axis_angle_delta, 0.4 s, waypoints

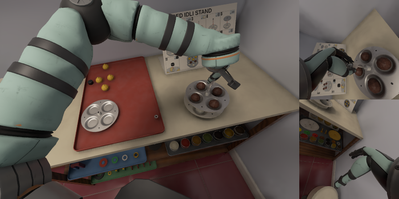R 303 -409 72, -7 7 -100, 100 -2 -7, 81, tips 13 -10 103, 18 89 104, 3 90 105. L 576 -38 162, 11 17 -98, -88 47 -1, 6, tips 13 -28 104, 20 -51 105, 5 -42 104. Base. Head 22 41. Camera 178 29 507, 54 28 -79, 36 -93 -8

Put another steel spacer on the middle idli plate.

right position: 0.0 0.0 0.0
left position: 0.1 0.1 -1.0; rotation: -0.89 0.46 0.00 13.2; gripper: 0.0; thumb: 0.2 -0.5 -0.1; index: -0.1 0.5 -0.2; middle: 0.0 0.0 0.0
base: 0.0 0.0 0.0
